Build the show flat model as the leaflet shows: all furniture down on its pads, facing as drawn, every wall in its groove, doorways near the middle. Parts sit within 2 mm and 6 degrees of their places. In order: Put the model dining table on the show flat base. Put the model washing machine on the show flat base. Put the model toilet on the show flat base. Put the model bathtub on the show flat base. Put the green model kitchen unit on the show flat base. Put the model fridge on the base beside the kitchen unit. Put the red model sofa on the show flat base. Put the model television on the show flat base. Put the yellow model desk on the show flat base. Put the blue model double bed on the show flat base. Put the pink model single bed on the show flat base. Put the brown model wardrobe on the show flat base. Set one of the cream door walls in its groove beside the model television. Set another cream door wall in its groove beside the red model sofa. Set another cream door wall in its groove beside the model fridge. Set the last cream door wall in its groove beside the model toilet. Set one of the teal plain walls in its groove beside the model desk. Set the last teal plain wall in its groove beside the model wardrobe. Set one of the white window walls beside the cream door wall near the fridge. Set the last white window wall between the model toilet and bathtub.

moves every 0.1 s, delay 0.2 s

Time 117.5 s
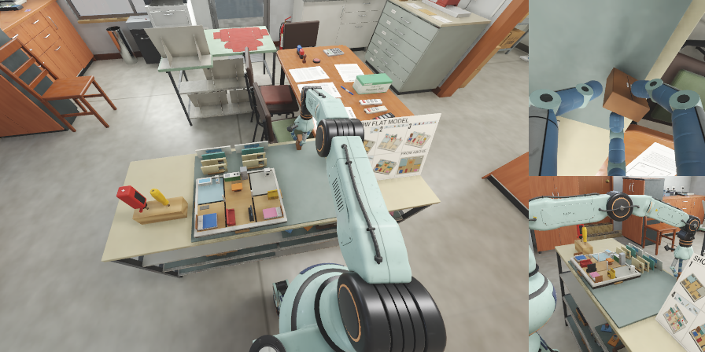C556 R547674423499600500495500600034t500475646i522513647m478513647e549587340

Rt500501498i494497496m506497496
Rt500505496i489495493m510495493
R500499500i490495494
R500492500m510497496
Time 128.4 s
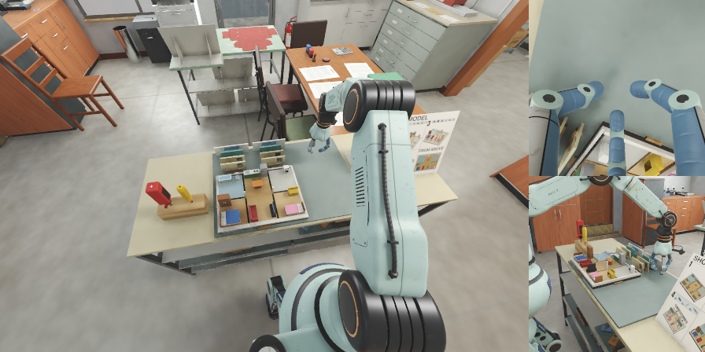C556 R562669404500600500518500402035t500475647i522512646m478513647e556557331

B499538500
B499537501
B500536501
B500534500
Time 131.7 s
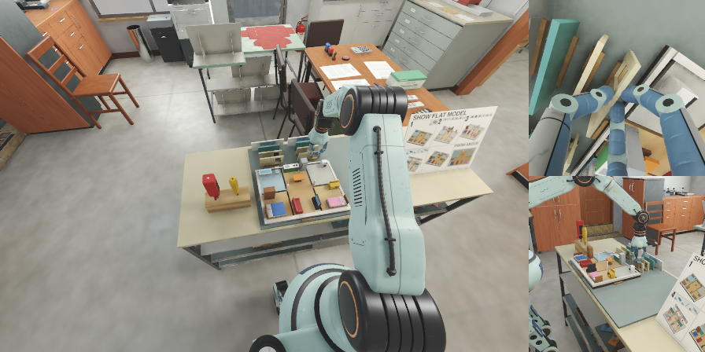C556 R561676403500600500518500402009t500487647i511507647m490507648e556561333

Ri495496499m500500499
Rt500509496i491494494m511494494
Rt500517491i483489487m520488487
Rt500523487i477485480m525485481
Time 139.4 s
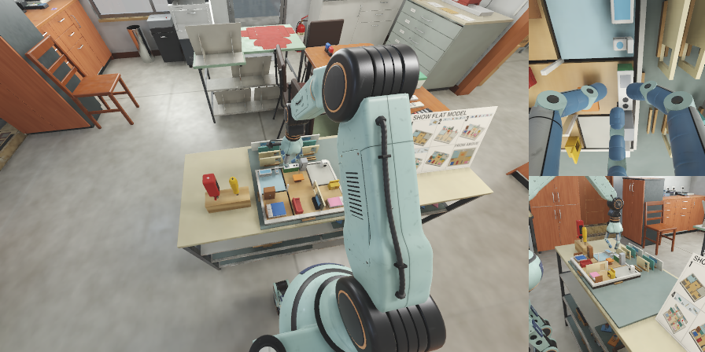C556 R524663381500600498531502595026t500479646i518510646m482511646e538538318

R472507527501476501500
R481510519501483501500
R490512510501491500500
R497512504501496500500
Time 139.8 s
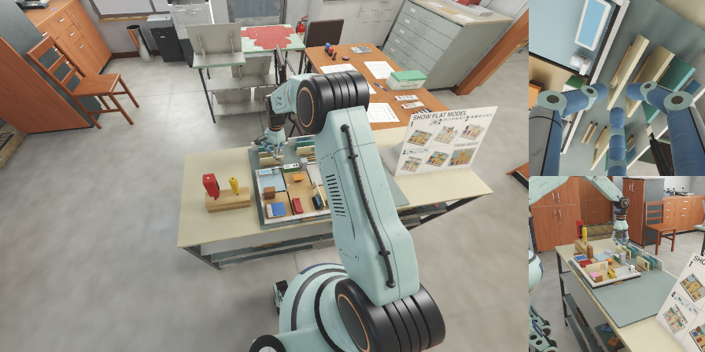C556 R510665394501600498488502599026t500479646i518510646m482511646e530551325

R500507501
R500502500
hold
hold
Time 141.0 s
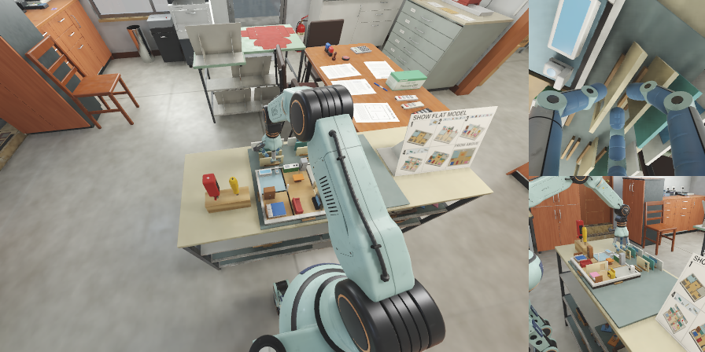C556 R508676396500600500483500599026t500479646i518510646m482511646e528560329

Rt500504500i496498500m503498500
hold
Rt500504500i496498500
Rt500504500i496498500m503498500
Rt500504500i496498500m503498500
Rt500504500i496498500m503498500
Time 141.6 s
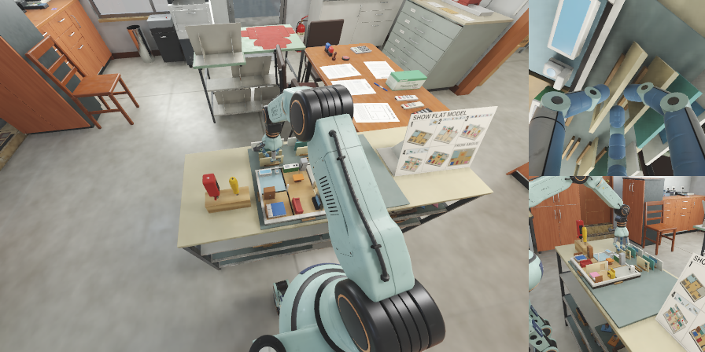C556 R508676396500600500483500599019t500482646i515509646m485509646e528560329

Rt500504500i496497500m504498500
Rt500504500i496497500m504498500
Rt500499500i500499500m504498500
Rm504497500
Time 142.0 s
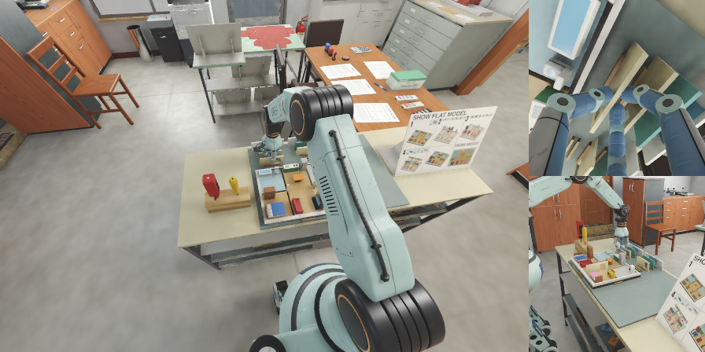C556 R508676396500600500483500599011t500487647i511507647m488507646e528560329

Ri501500499m504497500
Rm504497500
Rm505496500
Rt500509496i490494495m509494494
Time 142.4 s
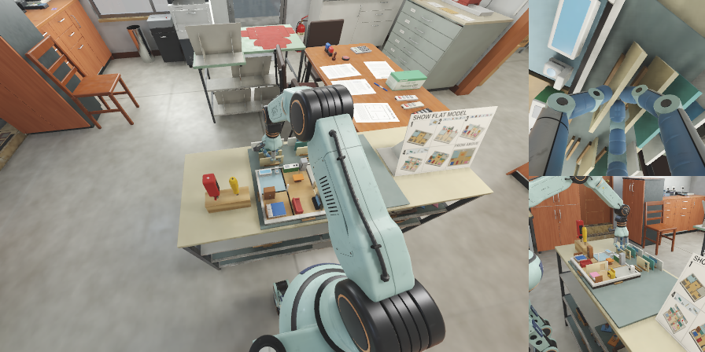C556 R508676396500600500483500599008t500485647i510506647m492506647e528560329

Rt500517492i481489488m518489486
Rt500522487i475485481m523485478
R500498500m522485480
R500492500m523485480
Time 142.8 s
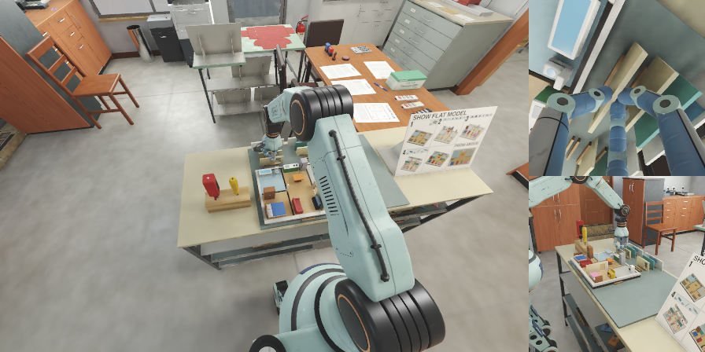C556 R508676396500600500483500599002t500487646i507504645m496504646e528560329

R500483500
R501469499
R501458497500498499500
R503453491500494499500
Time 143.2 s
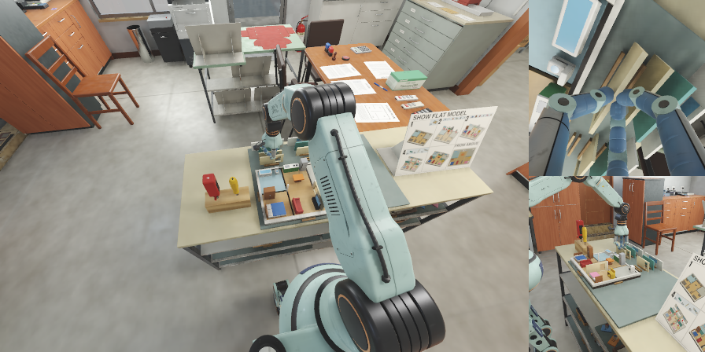C556 R508672396500600500483500599001t500488646i506504644m496504646e528557328

R505456483499488500500
R508464473499480500500
R511477463499473499500
R515489452499465498500
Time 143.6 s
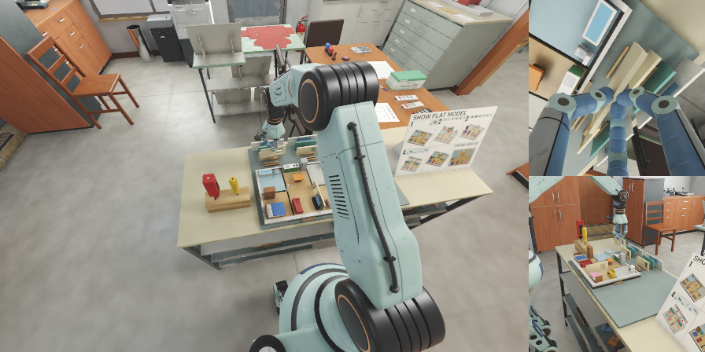C556 R509653392500600500474500596001t500488646i506504644m496504646e530544321

R517497444499458498500
R519500438498453499500
R519500437498453499500
R518502439498455498500
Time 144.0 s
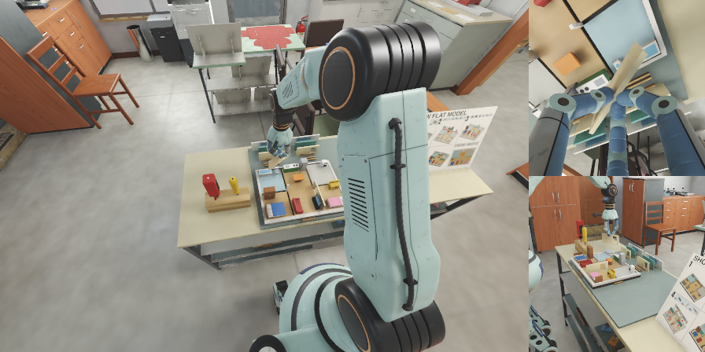C556 R515647372502600501429501571001t500488646i506504644m496504646e534528307

R517506443497457498500
R514515455497466499500
R510524468498476499500
R506533481499485499500
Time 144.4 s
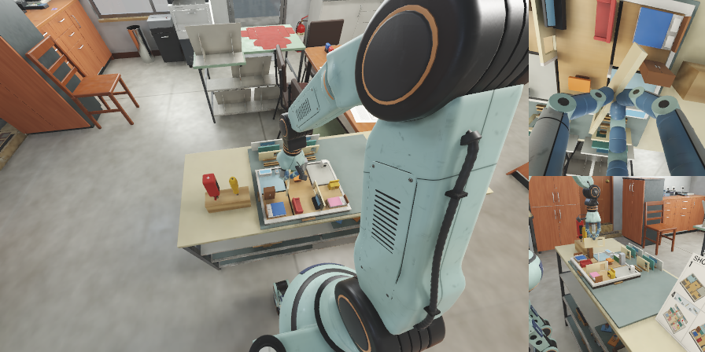C556 R523647346503600500400503509001t500488646i506504644m496504646e538517293

R503538491499492499500
R501533497
R500522499
R500511499
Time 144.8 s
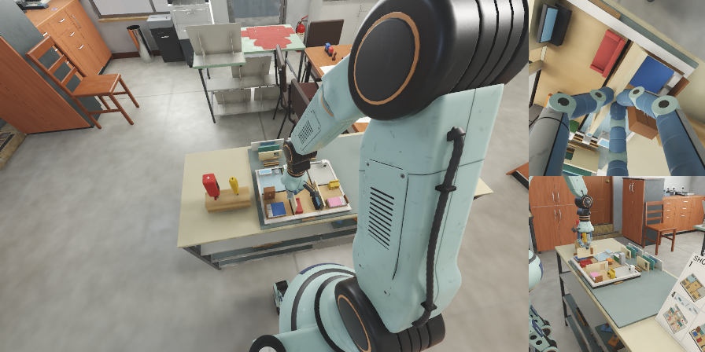C556 R527661336504600499401504483001t500488646i506504644m496504646e536520298

hold
hold
hold
R500501501500500501500
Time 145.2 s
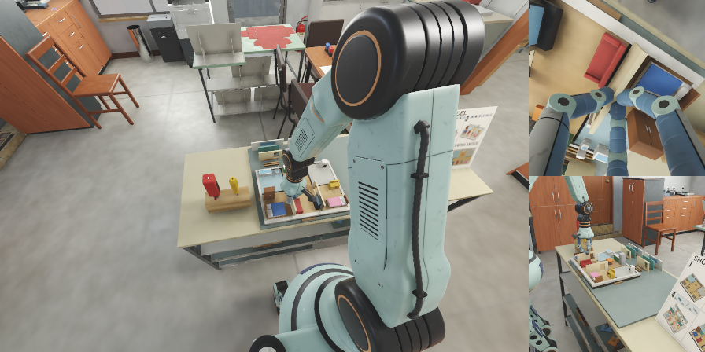C556 R527667335504600499402504483001t500488646i506504644m496504646e535524303

R501502503501500501500
R502503505501500501500
R502503504501500501500
R501504502501501501500
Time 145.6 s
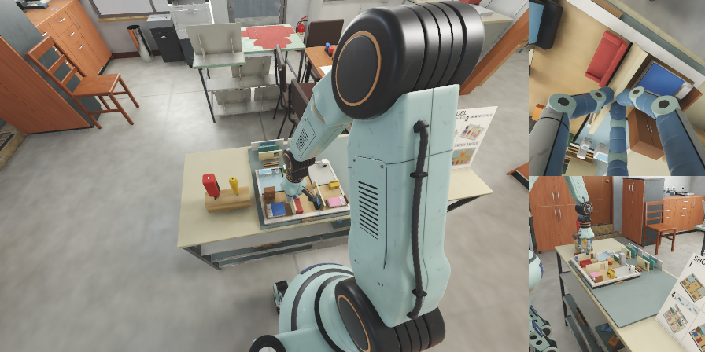C556 R527667336504600499402503483001t500488646i506504644m496504646e535524303

R500505501
R499505501
R500504500
R500504500499499500500
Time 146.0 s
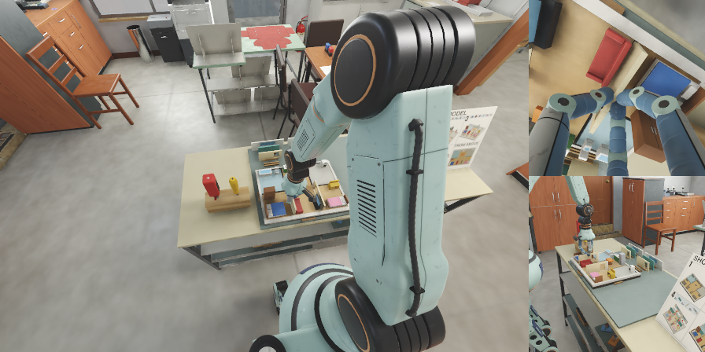C556 R527670337502600500401502484001t500488646i506504644m496504646e535525305

R500505501
R500505501
R500504500
R500503500
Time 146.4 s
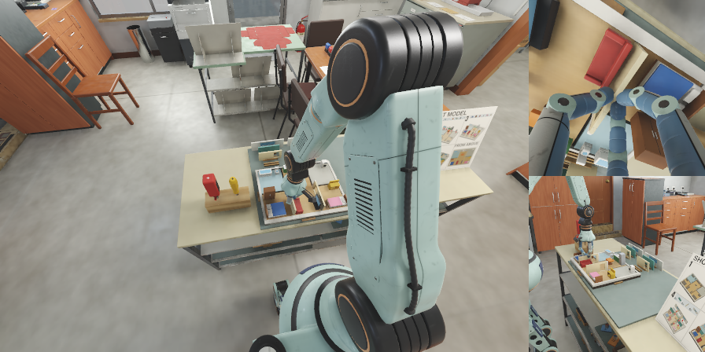C556 R527671337502600499401502483001t500488646i506504644m496504646e535527307

Rt500520489
hold
hold
R500500500
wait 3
Rt500512494i486492491m514491490
R500502500t500502499i497498499m503498499
Rt500498500i502501500m498501500
R499502501499500500500t500496500i504502500m496502500
Rt500493500i508504500m490505500
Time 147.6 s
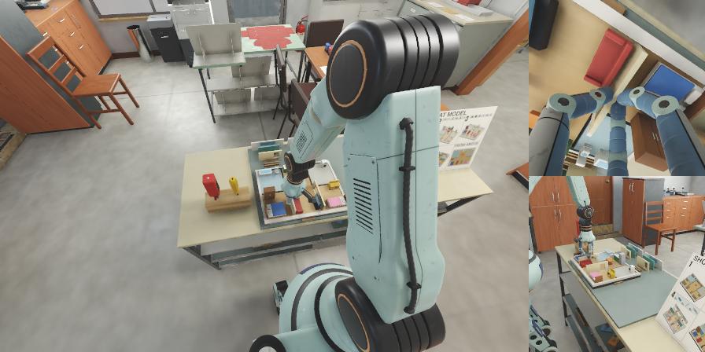C556 R527672337502600500401502483003t500487646i507505645m495505646e535527307

Rt500491500i509504501m488505500
Rt500494500
Rt500499500i504502501
Ri502501501
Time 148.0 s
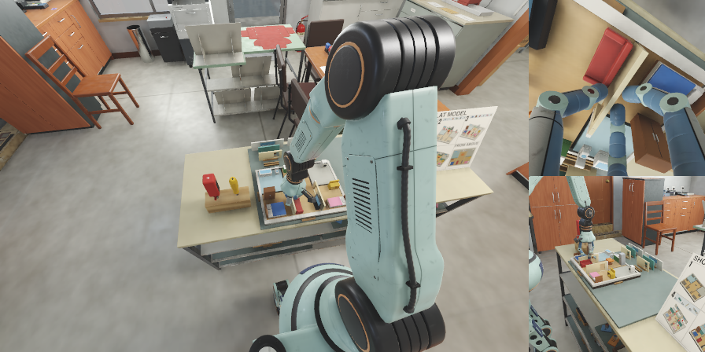C556 R527672337502600499401502483021t500478646i515509645m486509646e535528308

hold
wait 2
R500497500
R501490500500501500500
R502482504500503500500
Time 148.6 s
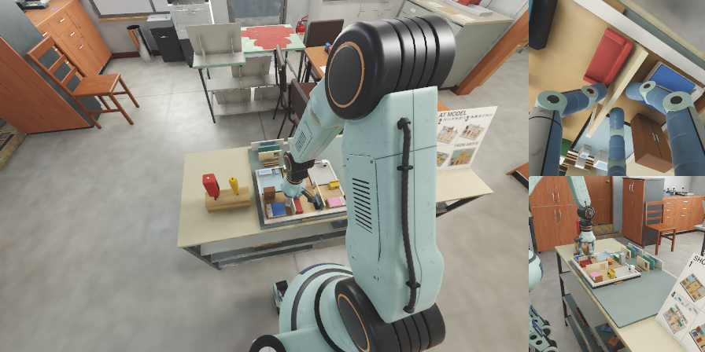C556 R527672337502600499401502483025t500479646i518510647m482510646e535528308

R505477513500508500500
R510477525500515500500
R515481540501523500500
R519487551501529500500
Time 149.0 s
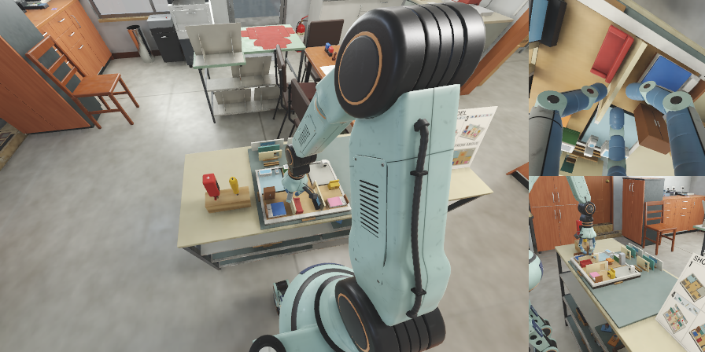C556 R528666340502600499401502489025t500479646i518510647m482510646e537524304

R522493557500533500500
R522498559500535501500
R523500561501536500500
R523500560501535500500
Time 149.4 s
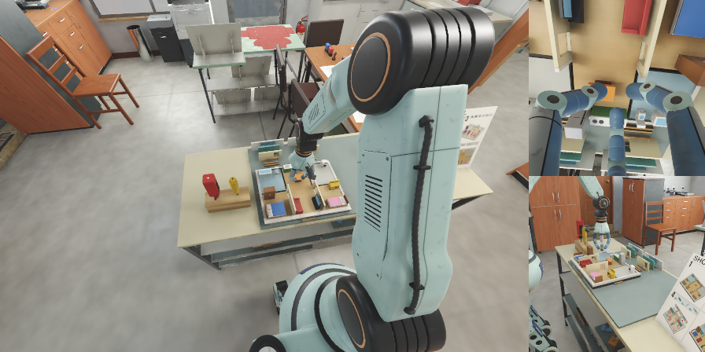C556 R536660360502600498405502530025t500479646i518510647m482510646e542527308

R523499561501535500500
R522501559501534500500
R522504558501534500500
R520508553501531500500
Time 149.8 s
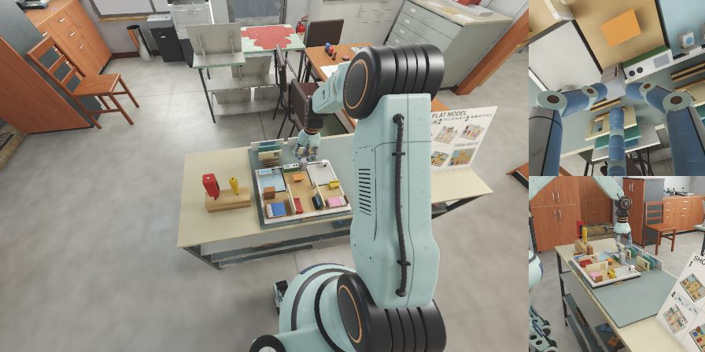C556 R546659387500600498434502575025t500479646i518510647m482510646e547540321

R516513543501525500500
R512517531502518499500
R505517517502509499500
R502515507501504500500
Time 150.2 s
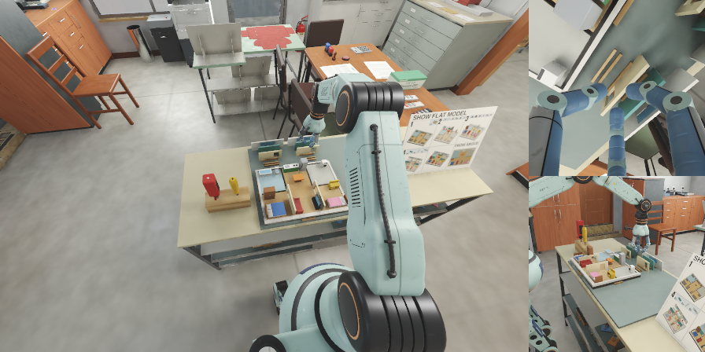C556 R554663409499600497474503597025t500479646i518510647m482510646e552561333

hold
R500502500
hold
hold
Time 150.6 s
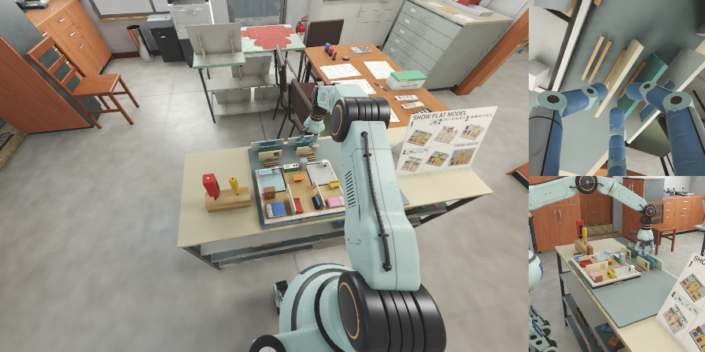C556 R556669414500600498484502599025t500479646i518510647m482510646e553569336

R499507501501499500500
R498514501
R498517501501499499500
R499515501
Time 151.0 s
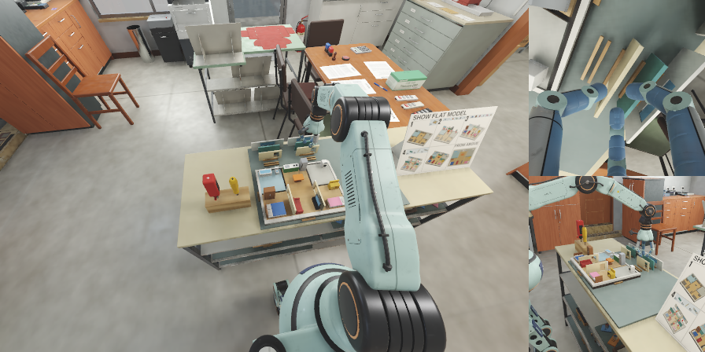C556 R556670414500600499483501599025t500479646i518510647m482510646e553569336

R500509500
hold
hold
Rt500504500i496498500m504498500
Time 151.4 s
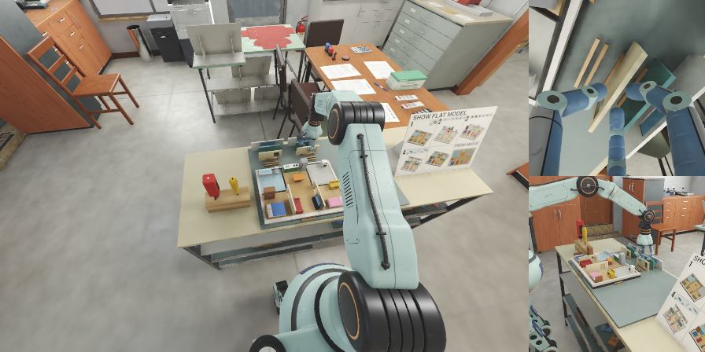C556 R555676414501600500482500598025t500479646i518510647m482510646e553573337

hold
Rt500504500i496498500
Rt500504500i495497500m504498500
Rt500504500m504498500
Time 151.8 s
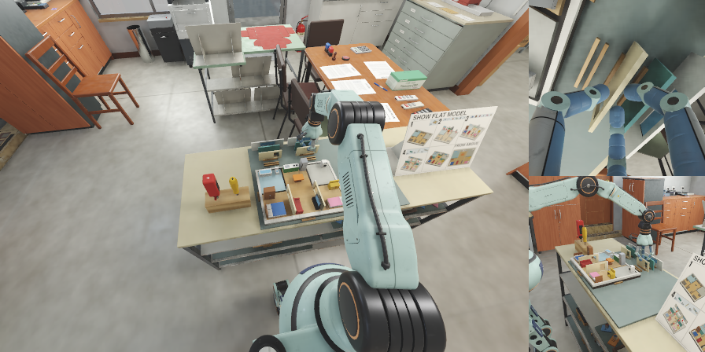C556 R555676414501600500482500598019t500482646i515508647m485509646e553573337

Rt500504500i495497500m504498500
Rt500504500i495497500m504498500
Rt500499500i495497499m504497500
Rt500499500i494496499m504497500
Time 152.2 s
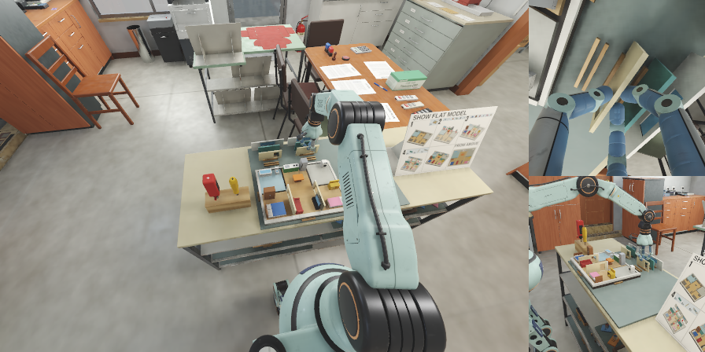C556 R555676414501600500482500598010t500486647i511506647m489507646e553573337

Rt500504498i495496497m504497498
Rt500514494i486491490m513492491
Rt500521489i478487482m521488483
R500499500t500522487i476485480m523487481
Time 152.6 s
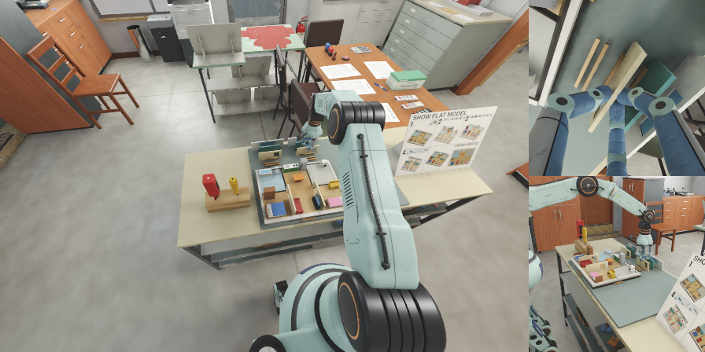C556 R555676414501600500482500598005t500486647i506504647m492505646e553573337

R500493500
R500484500
R500473500m521487483
R500463499
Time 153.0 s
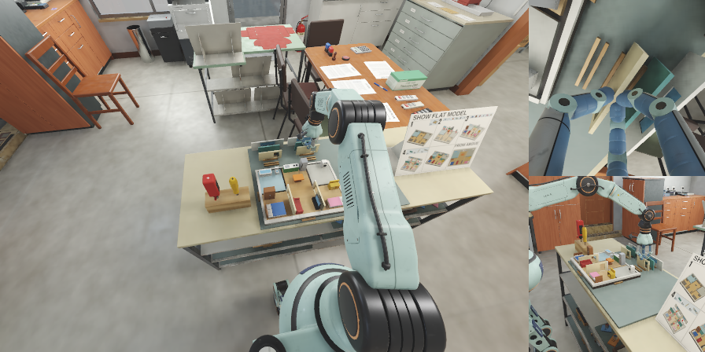C556 R555675414501600500482500598001t500488646i505504645m494504645e553572337

R500456498500502500500
R500454496500505501500
R500463490499511501500
R500476485499517500500
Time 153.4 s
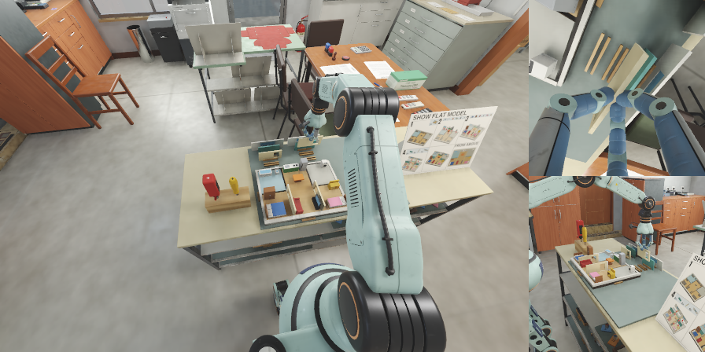C556 R555657414500600501484500599001t500488646i504504645m494504645e552562333

R500487478499527501500
R499495470499537501500
R500499464499543501500
R500500461499547501500
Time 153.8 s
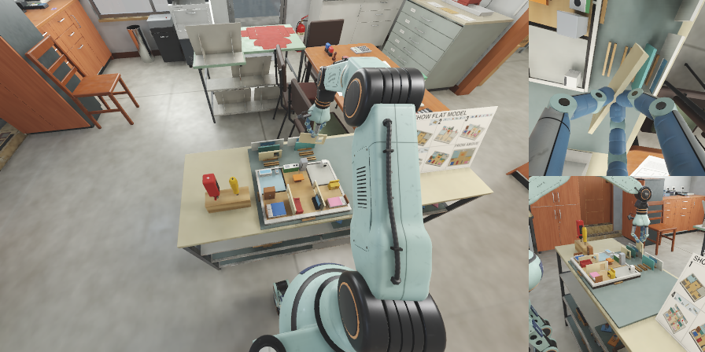C556 R555648408499600500510500599001t500488646i504504645m494504645e553550327

R500500461499547501500
R500501462498547502500
R500502466498542502500
R500506470498536501500
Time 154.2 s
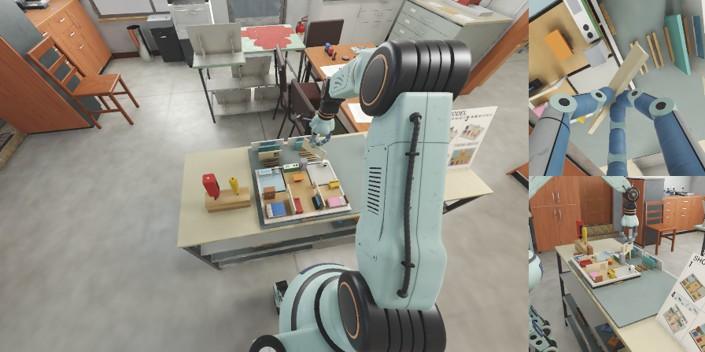C556 R555648389498600500576501565001t500488646i504504645m494504645e552536318

R499514480499525500500
R499522489499515500500
R500531495499507500500
R500536499
